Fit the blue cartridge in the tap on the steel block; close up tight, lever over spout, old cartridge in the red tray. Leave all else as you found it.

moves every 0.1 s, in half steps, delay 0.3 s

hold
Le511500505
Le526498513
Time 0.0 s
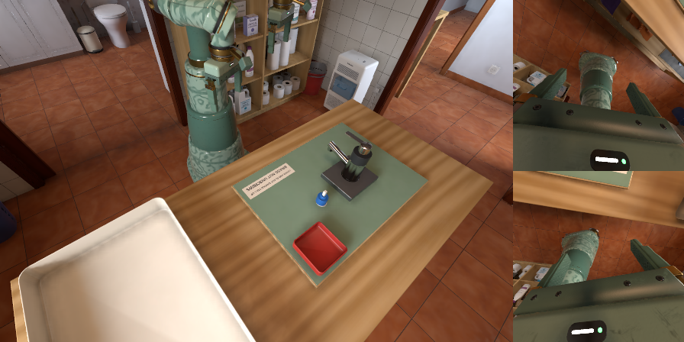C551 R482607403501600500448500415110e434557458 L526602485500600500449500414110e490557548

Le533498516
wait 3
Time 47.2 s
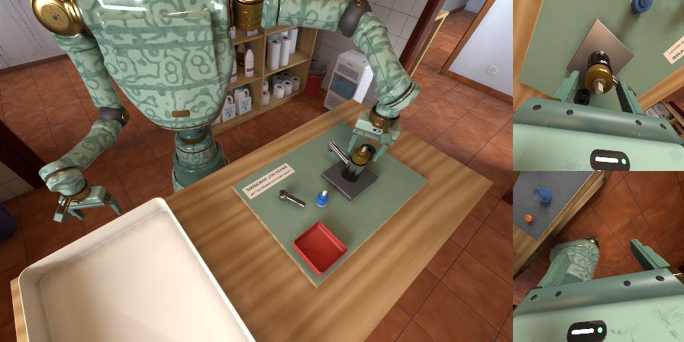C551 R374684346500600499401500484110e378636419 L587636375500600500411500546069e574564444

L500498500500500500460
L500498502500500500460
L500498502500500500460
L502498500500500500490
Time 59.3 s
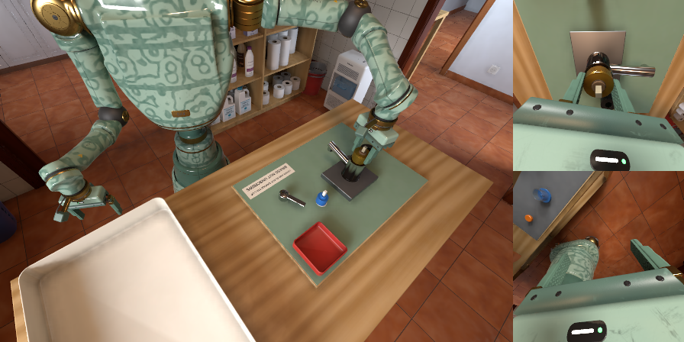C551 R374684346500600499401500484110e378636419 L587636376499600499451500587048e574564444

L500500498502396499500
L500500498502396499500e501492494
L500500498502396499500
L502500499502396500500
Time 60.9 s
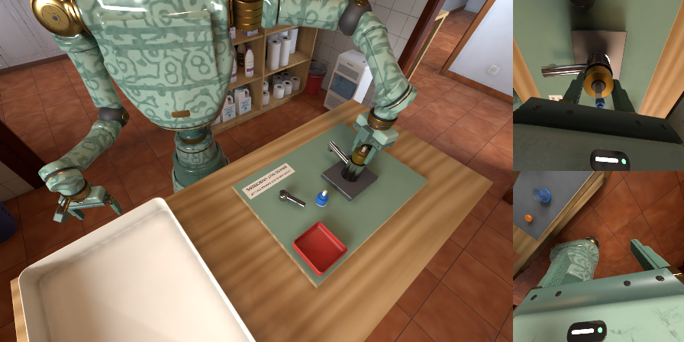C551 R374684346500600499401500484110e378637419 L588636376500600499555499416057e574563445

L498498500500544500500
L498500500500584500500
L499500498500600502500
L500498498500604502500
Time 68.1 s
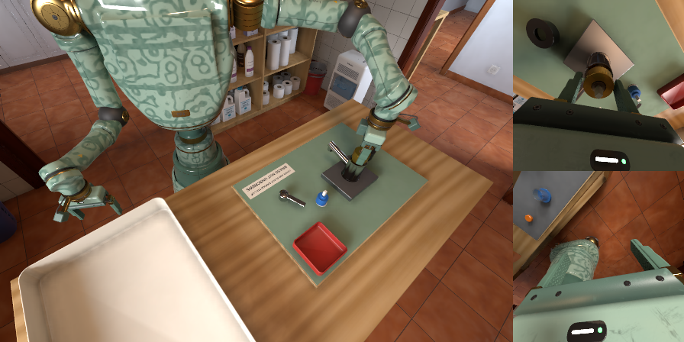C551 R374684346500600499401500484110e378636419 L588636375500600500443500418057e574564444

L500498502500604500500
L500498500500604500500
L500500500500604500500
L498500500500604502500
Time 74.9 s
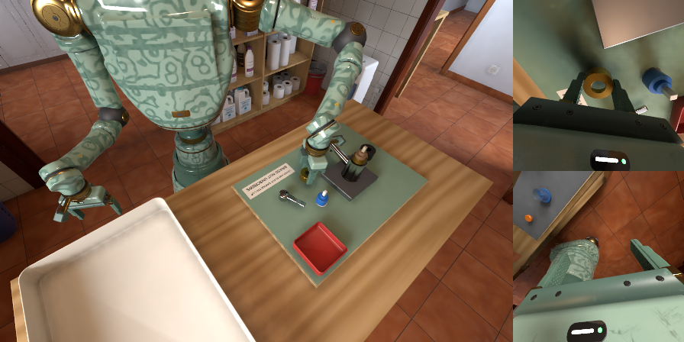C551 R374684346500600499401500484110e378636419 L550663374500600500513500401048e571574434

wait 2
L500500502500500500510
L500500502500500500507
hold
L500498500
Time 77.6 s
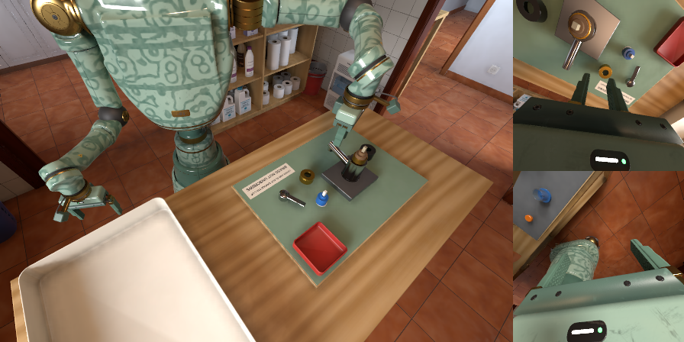C551 R374684346500600499401500484110e378636419 L567619375500600500440500420032e574561446

L553512501499518498500
L537518501500506498500
L520512501
hold
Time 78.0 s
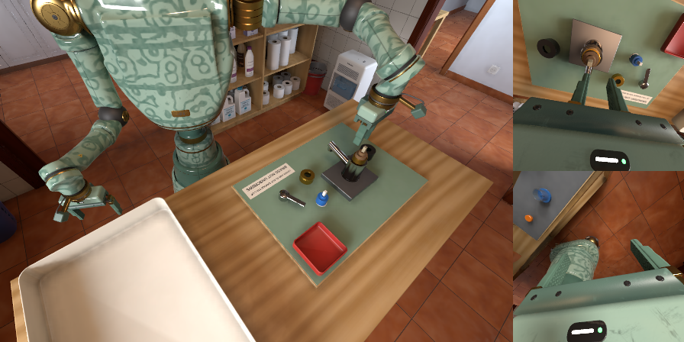C551 R374684346500600499401500484110e378636419 L584619375499600500421499438032e574561446

hold
hold
hold
L500516502
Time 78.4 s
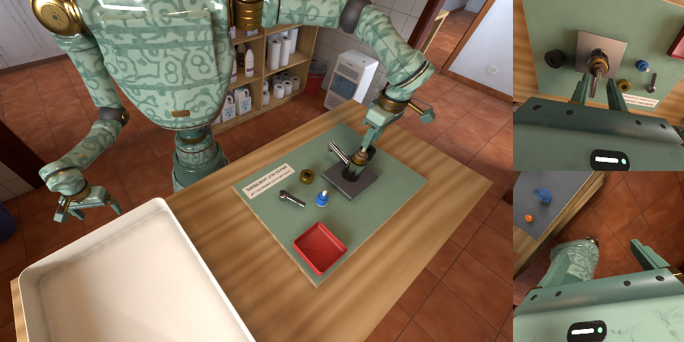C551 R374684346500600499401500484110e378636419 L588622375500600500420500439032e574561446

L498534501
L498536500
L500528500
L500514502
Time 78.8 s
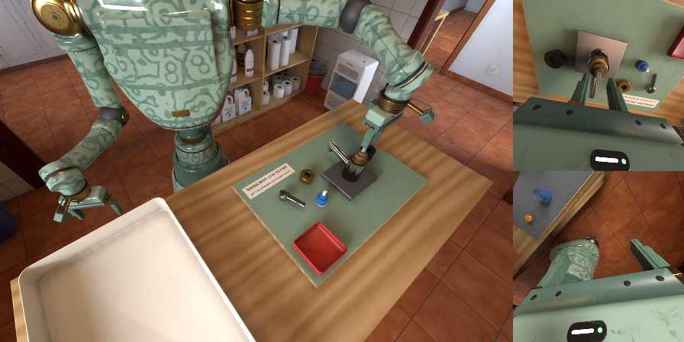C551 R374684346500600499401500484110e378636419 L588624376500600500421500439032e574562446

hold
hold
L500500500500500500468
hold
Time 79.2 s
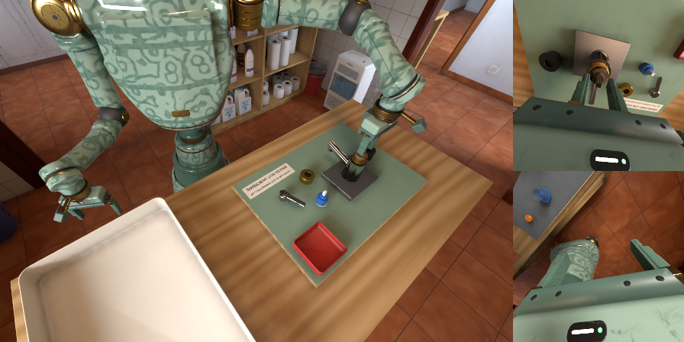C551 R374684346500600499401500484110e378636419 L588629375500600500421500439032e574563445

hold
hold
L500498500
L500490500
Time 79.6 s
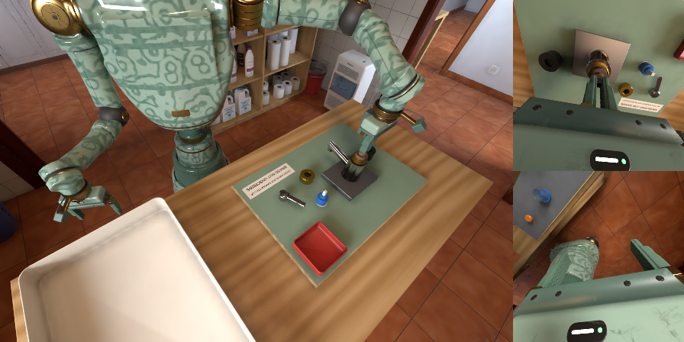C551 R374684346500600499401500484110e378636419 L588629375500600500421500439008e574563445

L500478500
L500450500
L497428497
L483434477
L468462453
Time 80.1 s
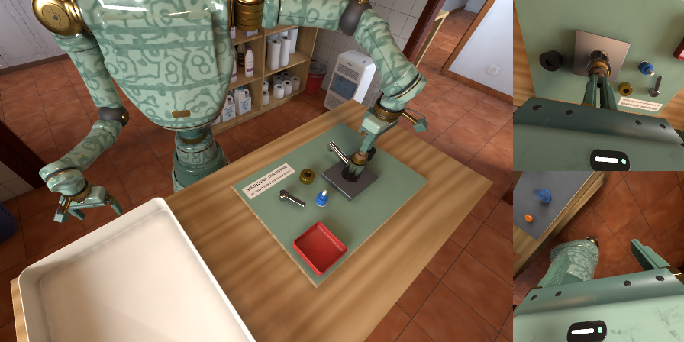C551 R374684346500600500401500484110e378636419 L588627375500600501421500439008e574563445

L456484429e494506435
L446494419e489506421
L441498415e483506418
L441500413
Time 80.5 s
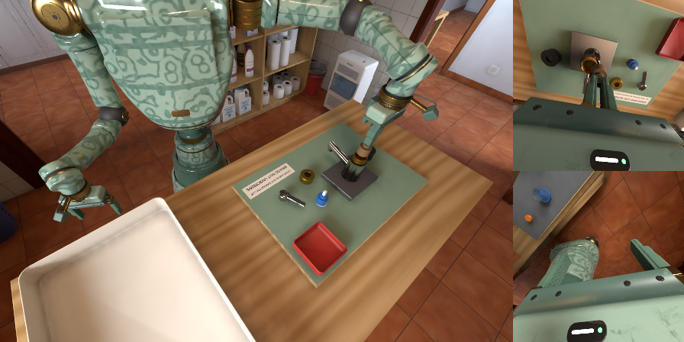C551 R374684346500600499401500484110e378636419 L583616368500600500421500439008e574562441

L444498412
L443498414
L441500413
L443502414
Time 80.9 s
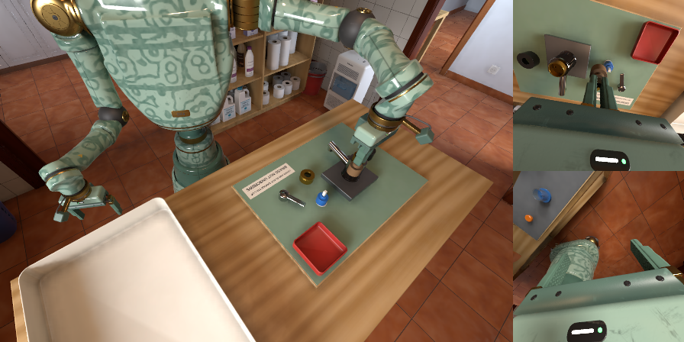C551 R374684346500600499401500484110e378636419 L569616346500600501421500439008e568563418

L445514416
L448532421
L455556433
L465576450
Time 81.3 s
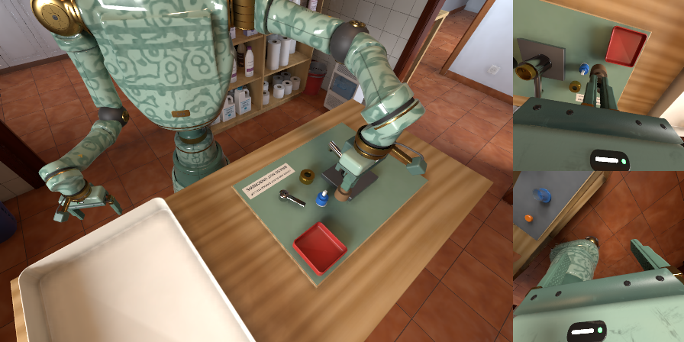C551 R374684346500600499401500484110e378636419 L556617327500600501421500439008e557564399

L481588470
L491588485
L497574495
L502554500
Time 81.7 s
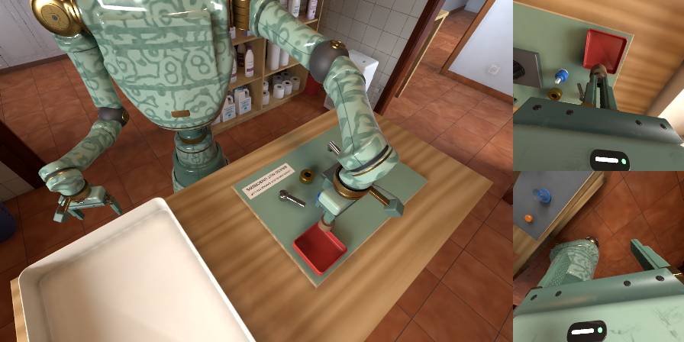C551 R374684346500600499401500484110e378636419 L549630316500600501421500439008e546569388

L501528502
L501508502
hold
hold
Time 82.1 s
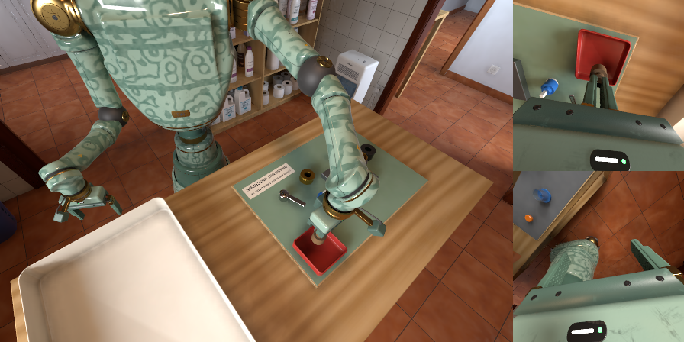C551 R374684346500600499401500484110e378636419 L548644314500600500421500439008e539577385

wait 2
L500498502
hold
L500498502
hold
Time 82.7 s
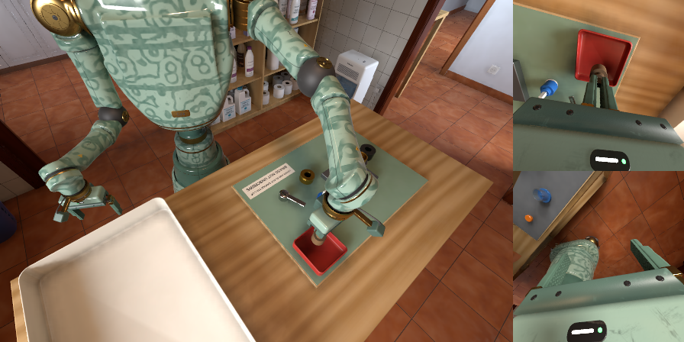C551 R374684346500600499401500484110e378636419 L548644315500600500421500439008e540577385

hold
L498520501
L495540503
L495540503
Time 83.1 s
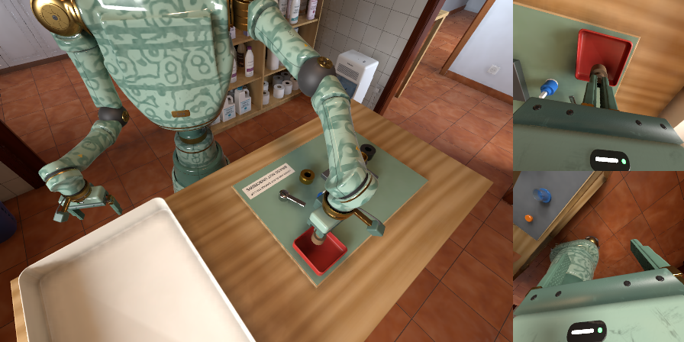C551 R374684346500600499401500484110e378636419 L548644315500600500421500439008e540577386

L495528503498500500510
L498512501498500500507
L500502502
hold
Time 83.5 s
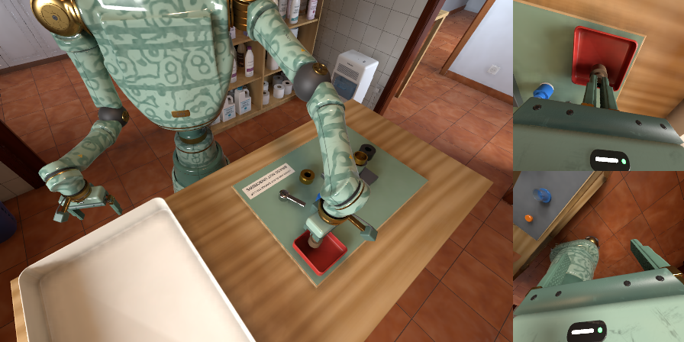C551 R374684346500600499401500484110e378636419 L547652315500600500421500439018e538581385

L500500500500500500507
L500498500
L500490502
L502466509
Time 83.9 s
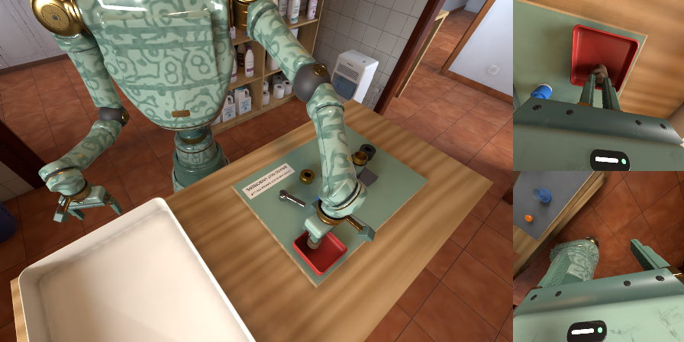C551 R374684346500600499401500484110e378636419 L547653315500600500420500439022e538581385

L507442520500500500510e549472527
L519438548e574468551
L526448577e586472575
L532468595
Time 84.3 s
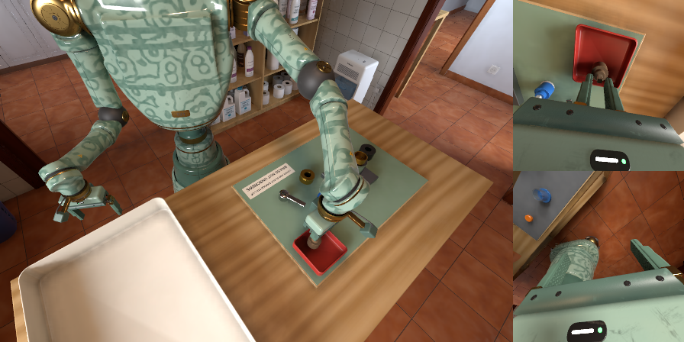C551 R374684346500600500401500484110e378636419 L548646317500600499420500439032e544578389

L533488601
L533508601
L529520590
L521530563
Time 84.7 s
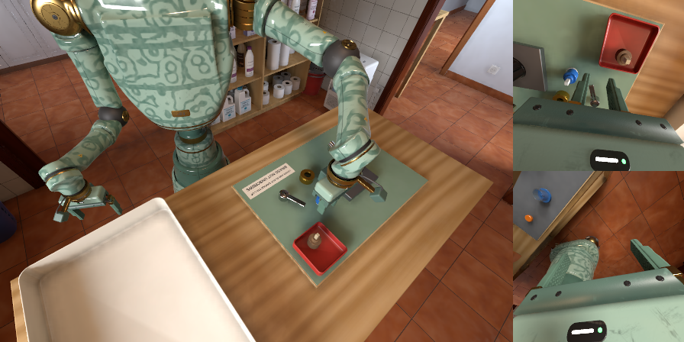C551 R374684346500600499401500484110e378636419 L554639336501600499420500439032e562574408

L512534536
L504522516
hold
L500500502
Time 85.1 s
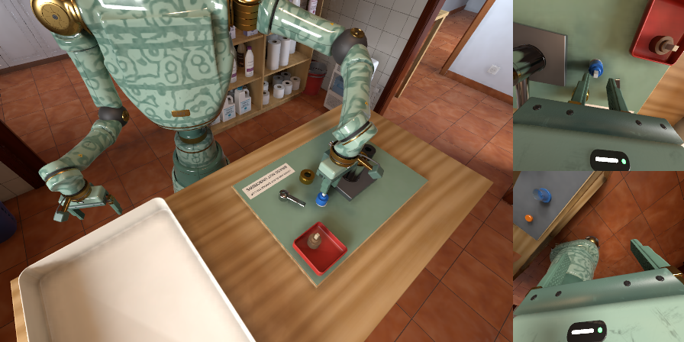C551 R374684346500600499401500484110e378636419 L559645350500600499420500440032e568574420

hold
L500502500
L498516500500498500500
L498530500
L500534500
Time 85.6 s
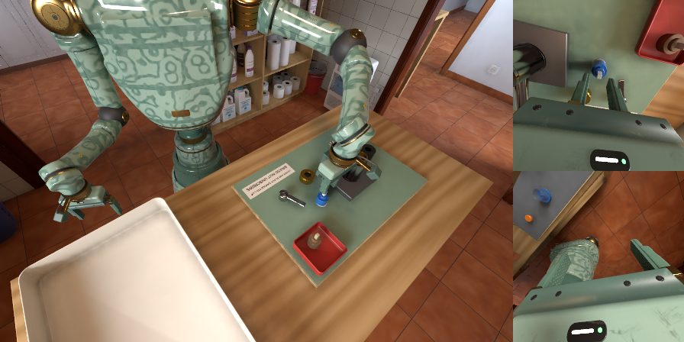C551 R374684346500600499401500484110e378636419 L559646351500600500420500439032e568574421

L500528502
L498514501
L498504501
hold
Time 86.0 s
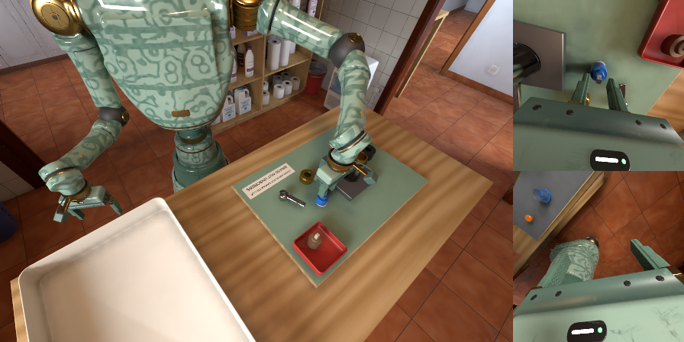C551 R374684346500600499401500484110e378636419 L559652351500600500421500439032e567577420

L500500500500500500468
hold
hold
hold
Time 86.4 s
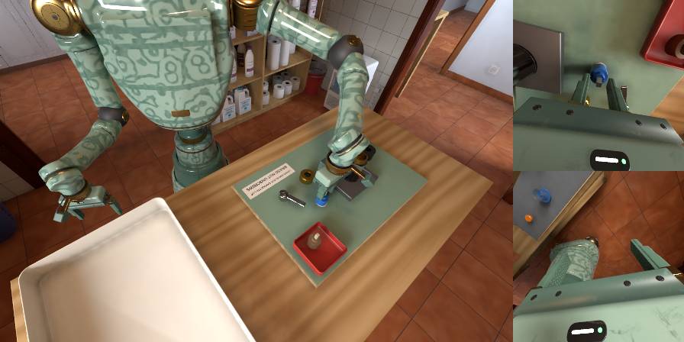C551 R374684346500600499401500484110e378636419 L559653351500600500421500439032e567578420

L500494500
L500472500
L500444500
L500420502
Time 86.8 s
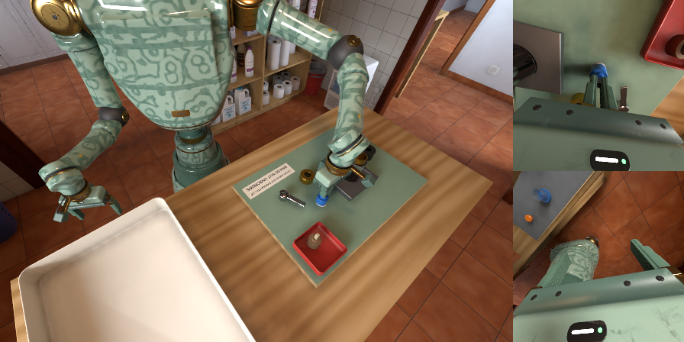C551 R374684346500600499401500484110e378636419 L559653351500600500421500439008e567577419

L501404502
L512400511
L526404521
L544422538
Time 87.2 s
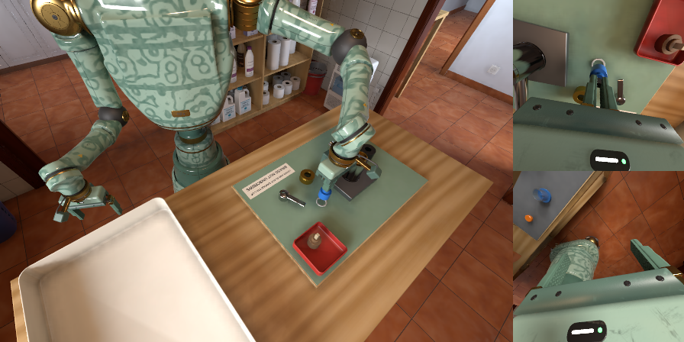C551 R374684346500600499401500484110e378636419 L559642351500600499421500439008e568573421

L563444555
L575470564
L578490567
L576498566
